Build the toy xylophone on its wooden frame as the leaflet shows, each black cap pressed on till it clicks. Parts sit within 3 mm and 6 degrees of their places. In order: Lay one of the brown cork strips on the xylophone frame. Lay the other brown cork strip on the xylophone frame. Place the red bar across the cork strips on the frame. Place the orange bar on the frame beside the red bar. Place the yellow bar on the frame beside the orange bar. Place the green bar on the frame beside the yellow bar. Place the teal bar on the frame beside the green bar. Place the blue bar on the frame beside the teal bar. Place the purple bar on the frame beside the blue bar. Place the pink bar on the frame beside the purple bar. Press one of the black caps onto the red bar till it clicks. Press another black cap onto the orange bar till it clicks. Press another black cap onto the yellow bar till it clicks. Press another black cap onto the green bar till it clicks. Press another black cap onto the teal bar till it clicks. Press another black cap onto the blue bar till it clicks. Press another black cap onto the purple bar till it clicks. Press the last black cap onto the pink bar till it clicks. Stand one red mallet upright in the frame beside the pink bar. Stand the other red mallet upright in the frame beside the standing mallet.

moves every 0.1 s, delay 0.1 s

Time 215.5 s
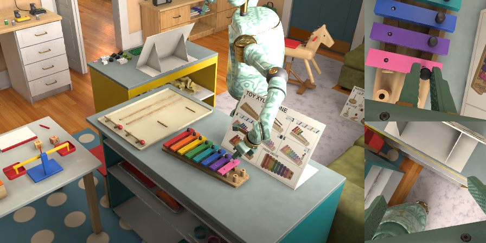C533 R531686856460591505511499599110e625647881 L556758578465586536571499571015e604682625

L500509511
L501508509
L502508509
L503508509
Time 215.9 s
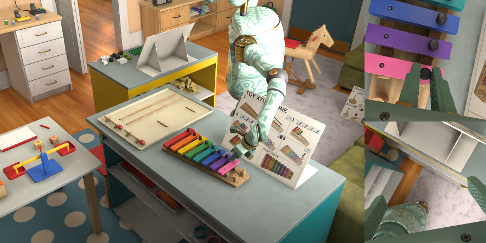C533 R531686856460591505511499599110e625647881 L554761579465587535570499571015e604683625

L503509509501500500500
L503509509
L502508509
L502508509
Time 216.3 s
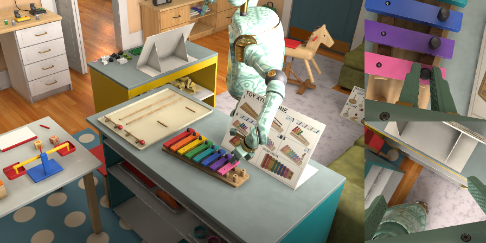C533 R531686856460591505511499599110e625647881 L555764579465587535570499571015e603684625

hold
L502505509
L502502509
L502501509
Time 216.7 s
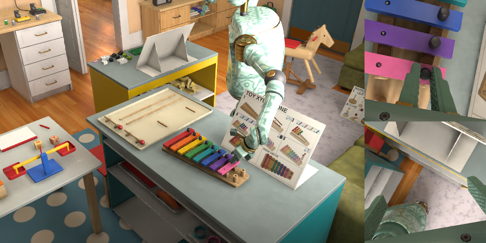C533 R531686856460591505511499599110e625647881 L555764579465587535571499571015e602685625

hold
hold
L502501509501500500511
hold
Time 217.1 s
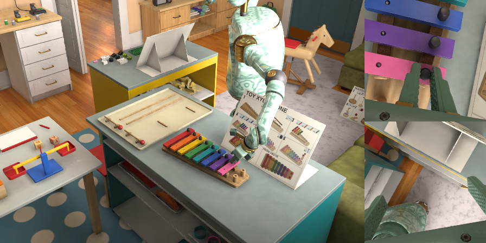C533 R531686856460591505511499599110e625647881 L555764579465587535571499571015e603684625

hold
hold
L503499509
L502490509501499500500
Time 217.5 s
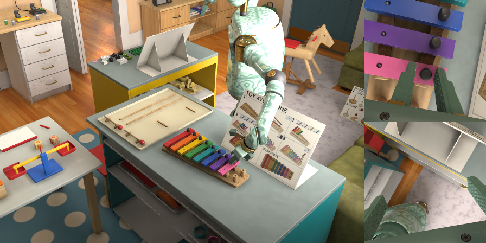C533 R531686856460591505511499599110e625647881 L554764579465587535571499571026e602684625

L500479509500497499500
L491476509499489497500e495497499
L482477509497481495500
L479483507496476494500
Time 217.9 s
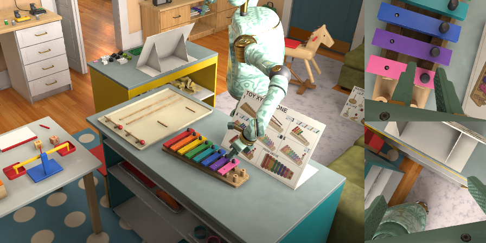C533 R531686856460591505511499599110e625647881 L551756580465589530563499578026e607680626

L481489506496474493500
L481493505496473492500
L482494505497472492500
L483495505498473492500
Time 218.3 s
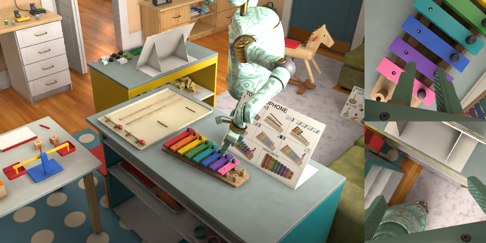C533 R531686856460591505511499599110e625647881 L542751581468594510530500595026e611673629

L483495506499473492500e470499489
L483496507500473491500
L483496507501472491500
L484497507502473491500
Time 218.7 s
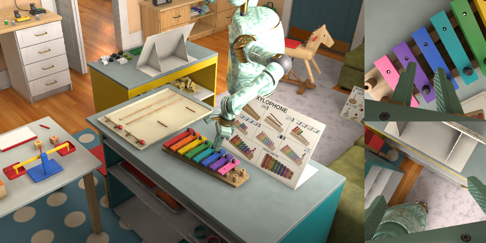C533 R531686856460591505511499599110e625647881 L534749583479598498492500600026e606667628

L484497508502473492500
L484497508503473492500
L483497508504473492500
L483497509505473492500
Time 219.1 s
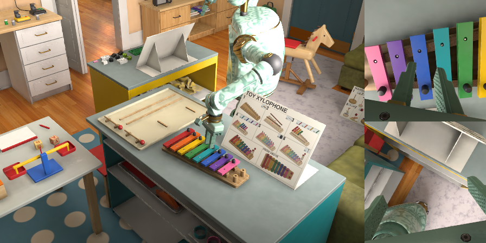C533 R531686856460591505511499599110e625647881 L527748585493600496454500589026e596666625

L483496510505473493500
L483496510506474494500
L483496510506474494500
L483497511507474495500
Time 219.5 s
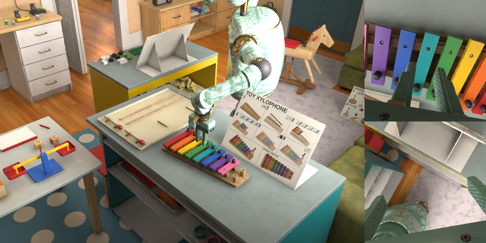C533 R531686856460591505511499599110e625647881 L520746588502600503426500568026e585670623

L483497511507474496500
L483497511508474497500
L483497512508474497500
L483497513508474498500
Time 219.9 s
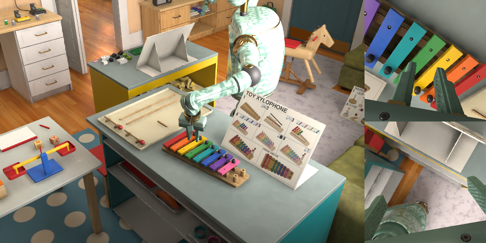C533 R531686856460591505511499599110e625647881 L510745592506598518405500530026e574677622

L483497514508473499500
L484497514508474500500
L484497514508474501500
L484498514508474502500
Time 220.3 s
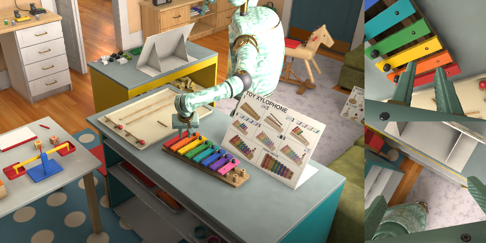C533 R531686856460591505511499599110e625647881 L501743595499595531400502491026e566684623

L484498513508473503500
L483497512507473504500
L483496512507473505500
L483496512506473506500
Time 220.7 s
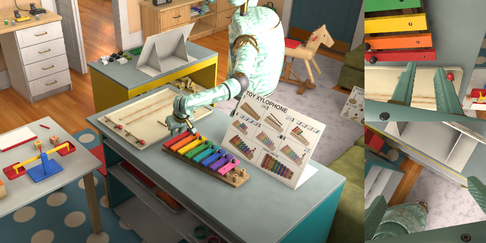C533 R531686856460591505511499599110e625647881 L490742599482590539411502454026e563687624

L483496511506473507500
L479496510505473508500
L476495510504475508500
L477498510502483506500
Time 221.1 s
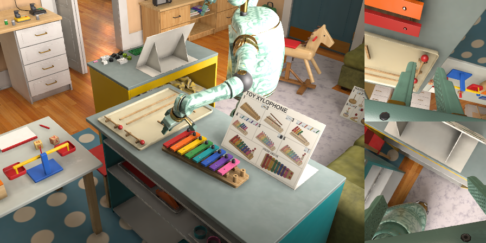C533 R531686856460591505511499599110e625647881 L481740601463585537432502427026e566685623

L483500509500492504500
L493502508500497503500
hold
L506499504
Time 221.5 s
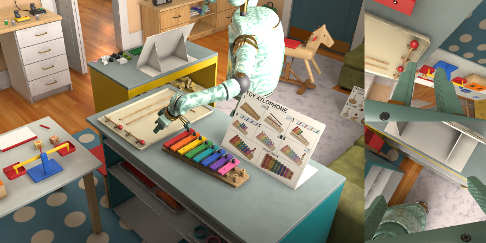C533 R531686856460592505511499599110e625647881 L471741604453582533444502417026e564687624

hold
hold
hold
hold
L509499503
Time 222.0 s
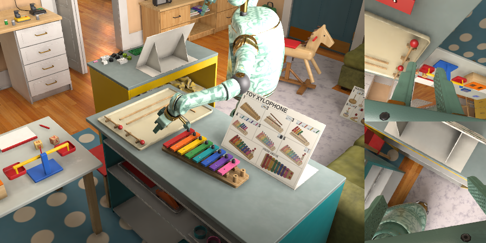C533 R531686856460591505511499599110e625647881 L471741604453582533444502417026e564687624

L510499503
hold
hold
hold
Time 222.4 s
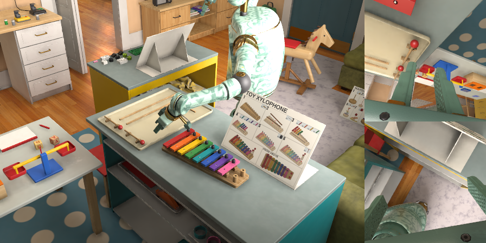C533 R531686856460591505511499599110e625647881 L471740603453582533444501417026e565687623

B501499499
B505497496
B510493490
B515489485
B520485481
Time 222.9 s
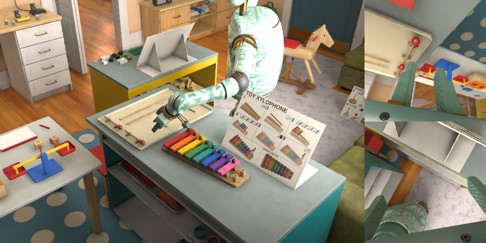C533 R531686858460591506512499599110e625647882 L468740606453582534443501418026e561687626

B523483477
B526481474
B528479472
B529478472
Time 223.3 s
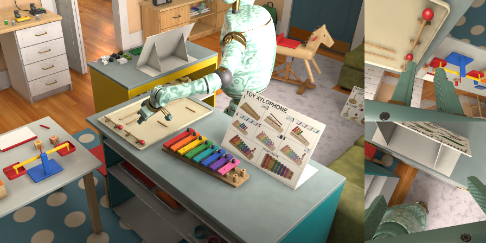C533 R529686871460591508519499598110e624647889 L449740624456582537438501422026e544687637

B528479472
B526481474
B523483477
B520486481
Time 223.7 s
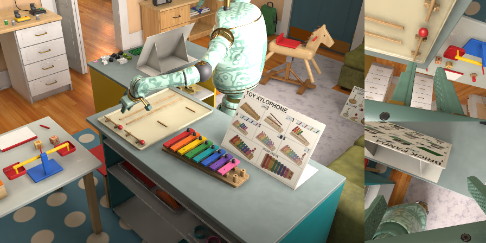C533 R527686887461592511526499596110e624647897 L428740647459582540432501427026e523687652

B515489486
B510493491
hold
hold
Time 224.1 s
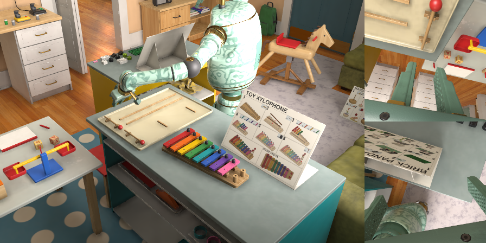C533 R526686895462592513531499595110e624647901 L417740660461582542429501430026e512687661

L508500501
R504504504 L507503503
R503512505e479495505 L507511504e484524508
R503521504e478507507 L507520503499500500500e484530507
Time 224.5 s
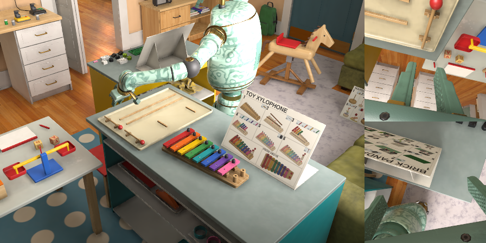C533 R526687895462591513531499595110e623647901 L417741661461582542429501430026e512687661

R503526504500501499500e478515508 L507524502e484534507
R504526505501502500500e479516508 L506522502e485534506
R506523504e480515507 L507520502e487532505
R507516503e482511506 L508512502e488528504
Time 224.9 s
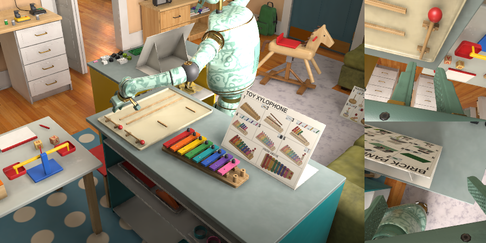C533 R525696895462591514531499595110e622659903 L416751661462582542428502430026e511693661

R507508504500501500500e482500506 L508503502500500502500e489523504
hold
R506501504
L508500503
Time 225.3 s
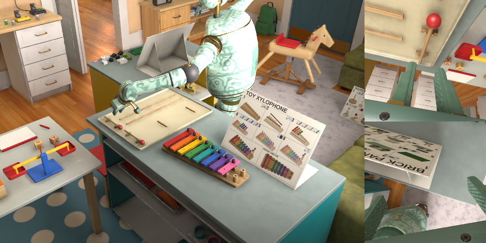C533 R526700895461591514533499595110e622666903 L417754660461582542429501430026e511694661

hold
L506501504
L503505508
L499511512499500501500
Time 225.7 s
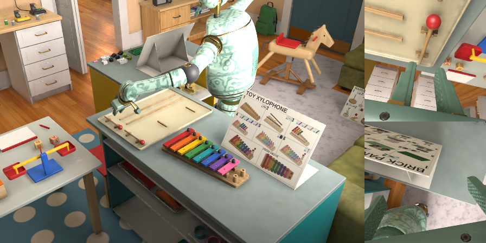C533 R526700895462591514532499595110e622666903 L416754661461582542429502430026e511694661

L494518516
L491522518499501501500
L490524520
L490525520499501501500
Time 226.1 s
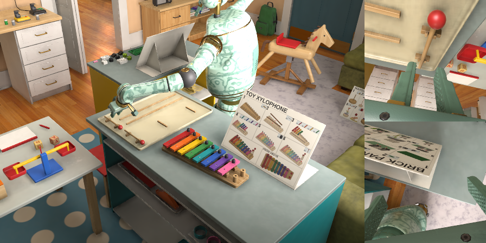C533 R526700895462591514532499595110e622666903 L412761666461582542428501431026e507702663

L491525518
L494524514
L499520509
L504515504
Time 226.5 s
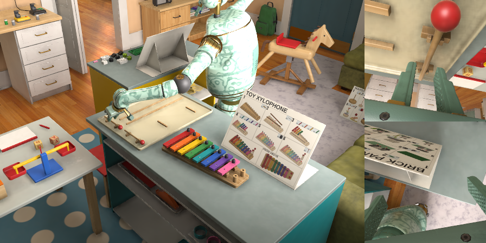C533 R526700895462591514532499595110e622666903 L406772673462582542427501432026e501712667

L506508501
L506502500499499501474
L506499501
hold
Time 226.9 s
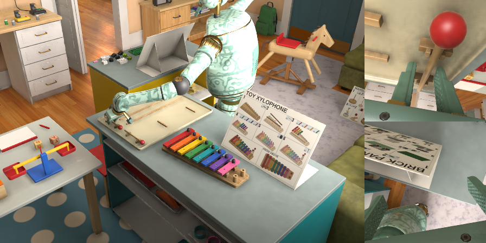C533 R526700895462591514532499595110e622666903 L405776673461582542427500432024e500715669

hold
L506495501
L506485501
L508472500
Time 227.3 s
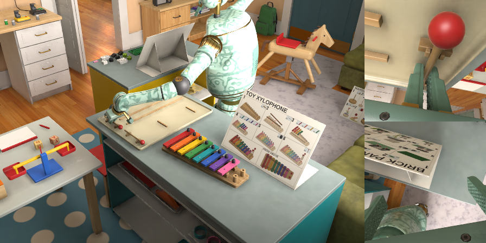C533 R526700895462591514532499595110e622666903 L405776673461582542427500432007e500714668

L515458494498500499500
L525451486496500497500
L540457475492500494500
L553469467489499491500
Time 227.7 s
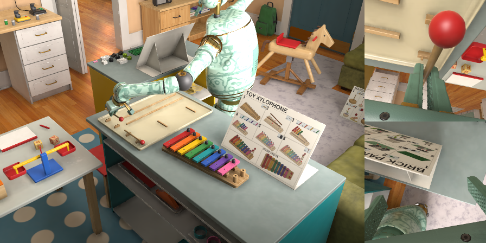C533 R526700895462591514532499595110e622666903 L409760671463584539427500432008e505705664

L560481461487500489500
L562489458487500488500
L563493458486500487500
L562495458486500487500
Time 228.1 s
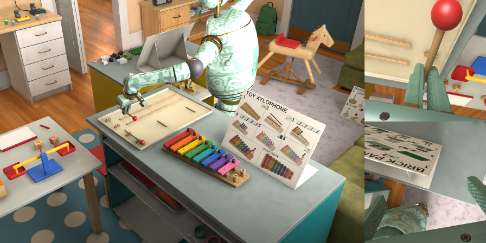C533 R526700895462591514532499595110e622666903 L430751654476594524428499431007e518685660

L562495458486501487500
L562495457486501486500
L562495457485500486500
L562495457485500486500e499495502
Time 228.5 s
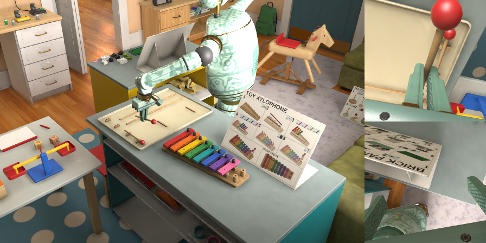C533 R526700895462591514532499595110e622666903 L455750636494600505428499431007e528671661

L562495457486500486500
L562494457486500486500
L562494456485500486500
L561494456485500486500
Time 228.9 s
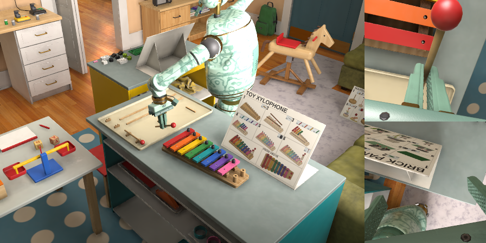C533 R526700895462591514532499595110e622666903 L480748617513598486428500430007e535663664

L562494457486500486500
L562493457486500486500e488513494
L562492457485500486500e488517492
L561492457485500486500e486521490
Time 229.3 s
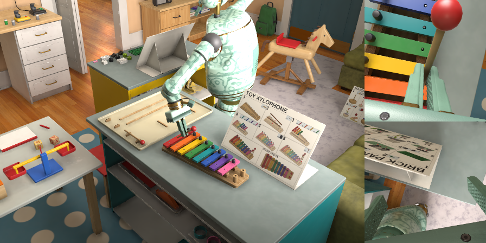C533 R526700895462591514532499595110e622666903 L505745598531589468429500430007e537659666

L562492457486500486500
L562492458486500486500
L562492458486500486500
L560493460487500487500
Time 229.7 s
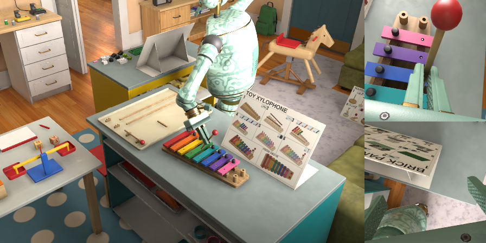C533 R526700895461591514532499595110e622666903 L530742580547574452429499430007e537661665

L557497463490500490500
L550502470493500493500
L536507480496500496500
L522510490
